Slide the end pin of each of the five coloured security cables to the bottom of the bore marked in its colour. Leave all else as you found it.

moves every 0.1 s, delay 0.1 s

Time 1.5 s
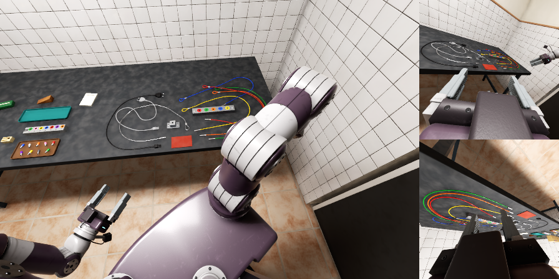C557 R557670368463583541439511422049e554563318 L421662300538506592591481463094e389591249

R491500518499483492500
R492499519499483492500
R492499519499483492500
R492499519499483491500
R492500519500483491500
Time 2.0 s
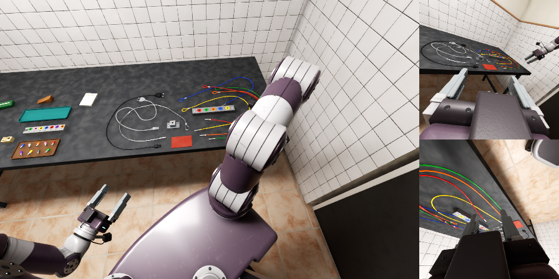C557 R552670378465590526469515406049e550563328 L421662299538506592591481463094e389591249

R492500520500484491500
R493499521500484490500
R492499522500484489500
R492499522501485489500
R492500523501485489500
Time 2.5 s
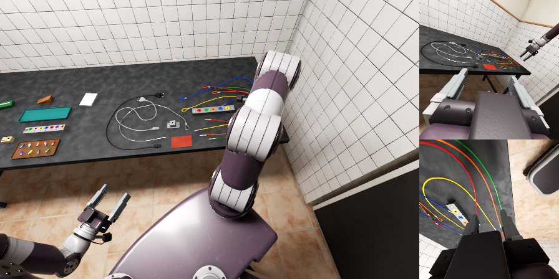C557 R548670391477596516505517402049e543565338 L421662299538506592591481463094e389591248

R492501523501485489500
R492504524501485488500
R492506525501485488500
R492508526502486488500
R491509527503486488500
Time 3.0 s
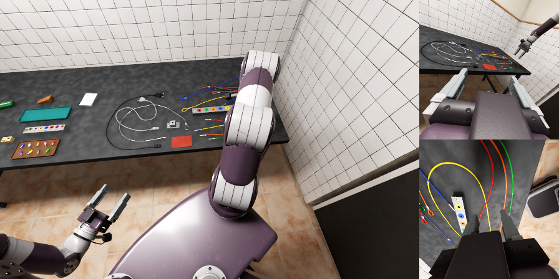C557 R544673403493599512532514406049e537569345 L421662299538506592591481463094e389591248

R491509527503486487500
R491508528504487487500
R491509529504487487500
R491509530505487486500
R490509530506488486500
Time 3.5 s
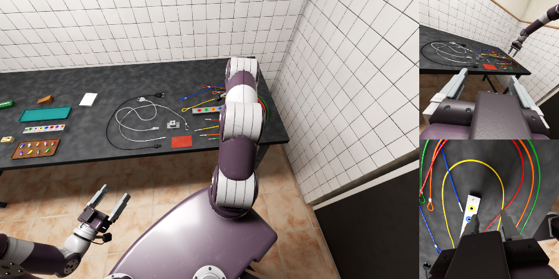C557 R540678419513598518557508418049e528579353 L421662299538506592591481463094e389591248

R490509531507488487500
R490510531507489487500
R490510530507490488500
R491510527507491490500
R492511524507493493500
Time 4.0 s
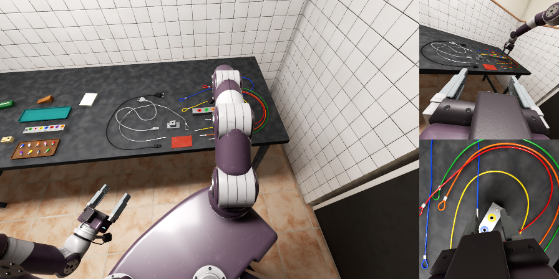C557 R534684436529590532573500432049e519592359 L421662299538507592591481463094e389590248

R494509519506495495500
R496507513505497497500
R498503507503498498500
hold
hold
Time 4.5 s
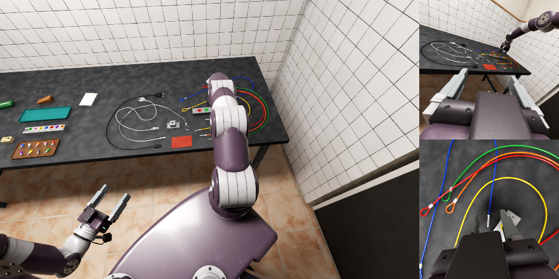C557 R532688444533585541578499438049e516603361 L421662299538506592591481463094e389590248

hold
hold
hold
R501497498
hold
hold
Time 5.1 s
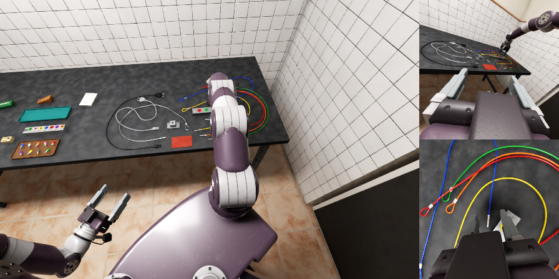C557 R532687444533585541578500438049e516602361 L421662299538506592591481463094e389591248

R500499498
hold
R500499499500500500472
R502500501500501500500
R503502503
R505505506501502500500
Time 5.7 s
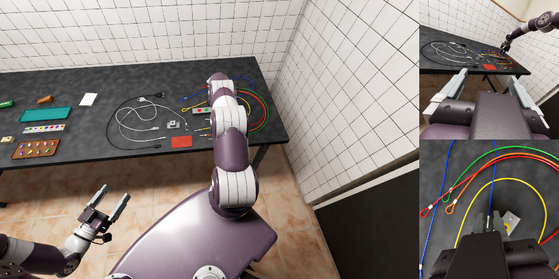C557 R533688444534585541577500437021e516604361 L421662299538506592591481463094e389591248

R507508507501503500500
R507510508500503500500
R507512507500502500500
R506516505
R504517503
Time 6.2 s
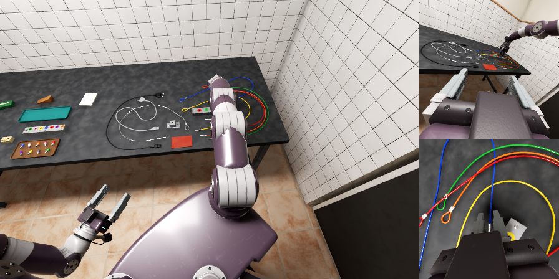C557 R536694448535585539575500434021e517613363 L421662299538507592591481463094e389590248

R502513502
R501507500
R500503499
hold
hold
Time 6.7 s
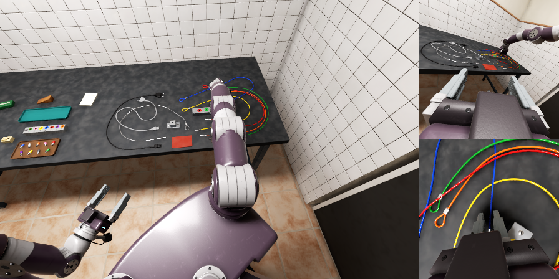C557 R537699450535585540575500434021e518622364 L421662299538506592591481463094e389591249

R501501499500500500478
hold
hold
hold
R500501498
hold
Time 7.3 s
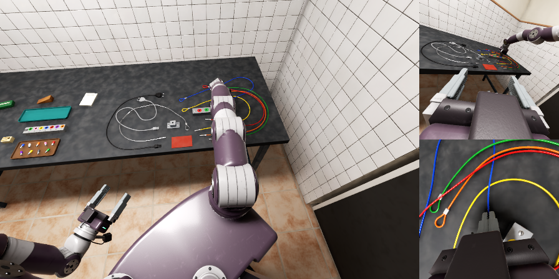C557 R537699450535585540575500434003e518622363 L421662299538506592591481463094e389591249

hold
R500496499
R501491498
R502481495500502501500
R503474489500504501500
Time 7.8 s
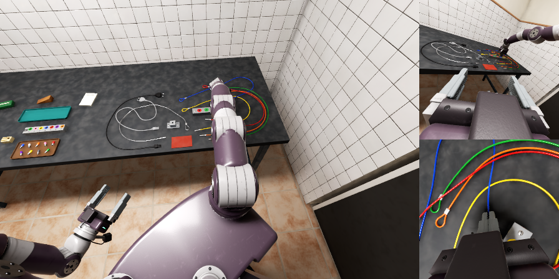C557 R537698449535585540575500434003e518620363 L421662299538506592591481463094e389591248

R506476478500507500500
R508482467500511500500
R509489458499514500500
R510494454499515500500
R508498455499517500500
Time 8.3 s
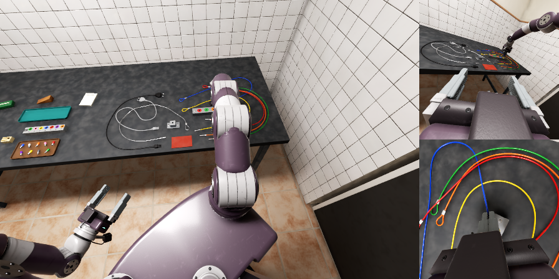C557 R540688435541585534562501422003e518598358 L421662299539506592591481463094e389591248

R505501459499518500500
R501503465499519499500
R499505470499519499500
R497506475499519500500
R496508481499517500500
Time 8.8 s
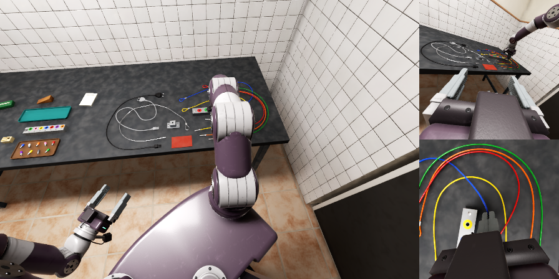C557 R542689418549585520537501407003e516595354 L421662299538506592591481463094e389591248

R497511493499513500500
R498513505500509500500
R499515510500506500500
R499513509
R499509506
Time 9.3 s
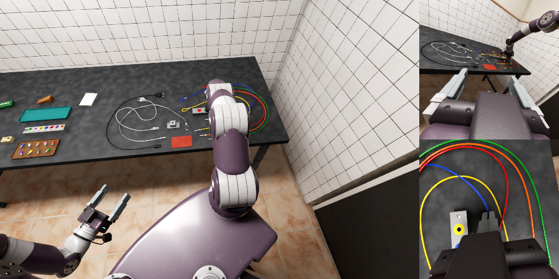C557 R540696416552585508516500401003e514605357 L421662299538506592591481463094e389590248

R500504503501500500500
R500501500
hold
hold
R500501499500500500519
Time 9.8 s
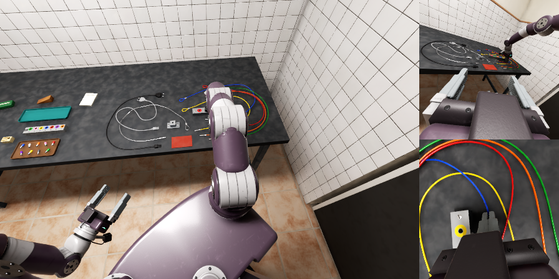C557 R540699418552585508515500401003e514609359 L421662299538506592591481463094e389591248

hold
hold
hold
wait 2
R501497498500500501500
R500494497499501503514
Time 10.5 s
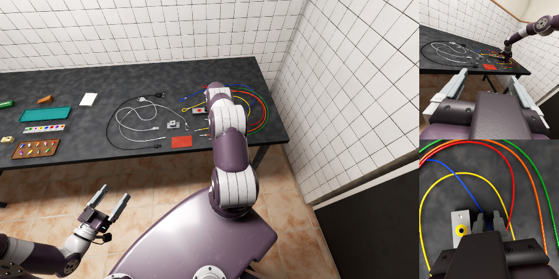C557 R540699418552585508515501401021e514609359 L421662299538506592591481463094e389591248

R500489498499503506500
R500487498498505510500
R500488497497506513500
R500491497497507515500
R501492497498508517500
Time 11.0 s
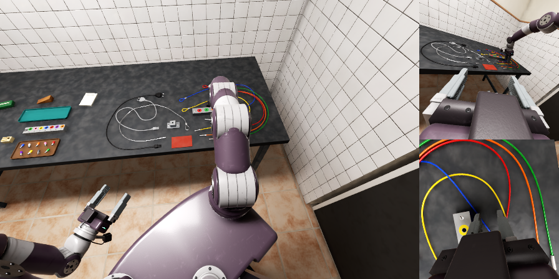C557 R540694417541591503509499400035e518603359 L421662299538506592591481463094e389591248

R501493497498508518500
R500493497499508518500
R500493497500508518500
R500492498501507518500
R500494498501507518500
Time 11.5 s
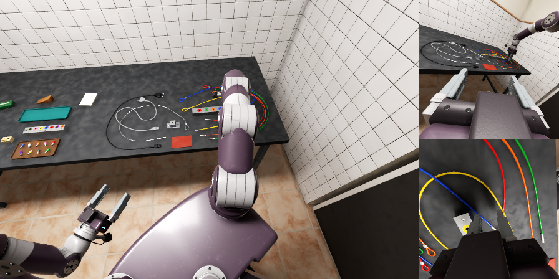C557 R540691416507600497494497400035e530598359 L421662299538506592591481463094e389591248

R500496499502508518500
R500498499503508518500
R500499498503508517500
R500499498504508517500
R500499499505508517500
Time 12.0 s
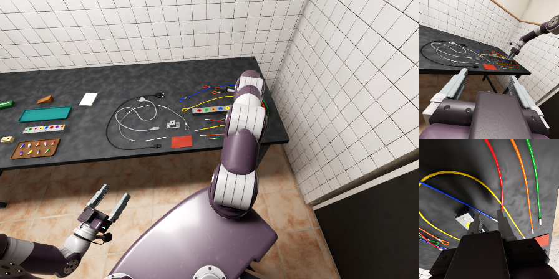C557 R539690416479598502482498402035e538598358 L421662299538506592591481463094e389591248

R501499499505509516500
R501499499505509515500
R501498500506509514500
R501499499505507511500
R501499499503505507500
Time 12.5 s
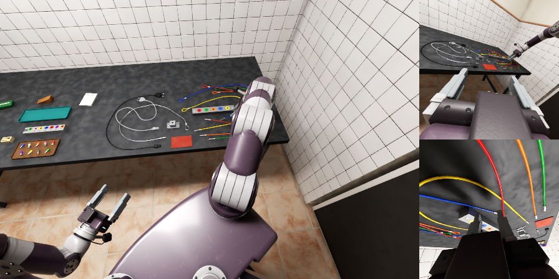C557 R540690416454587516468500405035e546600354 L421662299538506592591481463094e389591248

R500499499
hold
hold
hold
hold
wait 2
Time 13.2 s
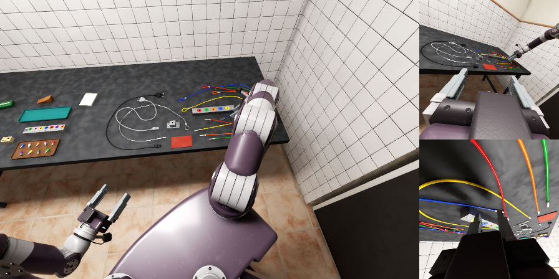C557 R540690417450584520463500407035e548601353 L421662299538506592591481463094e389591248

R499499498
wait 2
R500498499
R500498499500500500490
R496499499500498500500
R492500500500497500500
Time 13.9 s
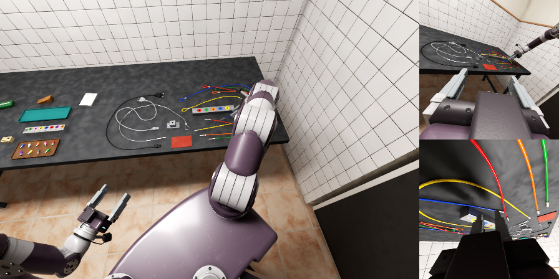C557 R539690416449584519464500407025e548601354 L421662299538506592591481463094e389591248

R488501501500495500500
R485502501501494500500
R484503501501493501500
R484505501500494501500
R486511501500496500500
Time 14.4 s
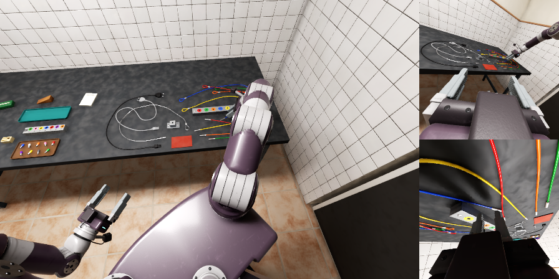C557 R532692418447584514474500404025e545603356 L421662299538506592591481463094e389591248

R490516501e496508509 Le501500500
R494514501
R497510499
hold
hold
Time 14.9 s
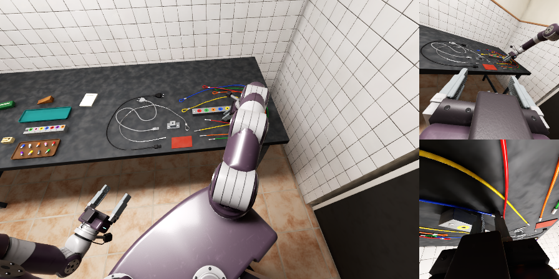C557 R528700418447584513476500403025e543608359 L421663299538506592591481463094e389591248

R500499499
R500499499500500500474
hold
hold
hold
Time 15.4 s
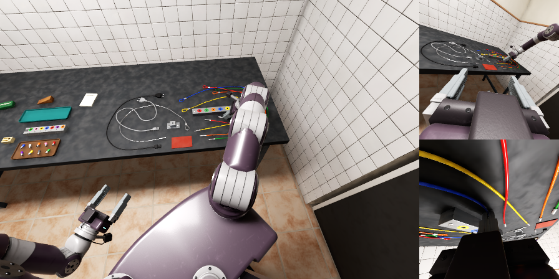C557 R528700418447584513476500403002e543608360 L421663299538506592591481463094e389591248

hold
hold
hold
R500494499502499498500
R500488500503497496500
